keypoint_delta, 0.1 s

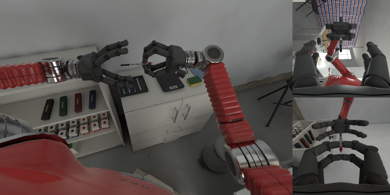R -16 265 384, -100 0 -4, 0 -100 1, 2, tips 18 -9 131, 18 9 131, -18 6 129, -18 -6 129. L -64 265 347, 100 -2 4, -2 -100 -3, 126, tips 19 73 147, 18 -72 147, -18 -72 147, -18 71 148. Camera 1489, 0 77 64, 100 0 0

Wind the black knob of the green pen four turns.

R500500500500495500500504500t500508495i500487492m500491494r500509494 L500500500t500502500i500499499m500499500r500504499
